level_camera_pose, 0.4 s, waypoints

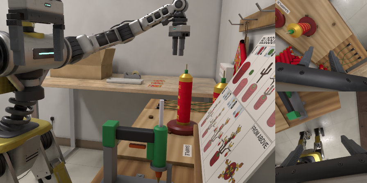R -206 39 530, 0 100 0, -33 0 -95, 110. L 185 47 1135, 0 100 0, -35 0 94, 45. Base. Camera 392, 0 20 98, 100 -2 0
R448510382500600500467500405110 L546512534500600500465500594045 B500500500

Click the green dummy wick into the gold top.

done
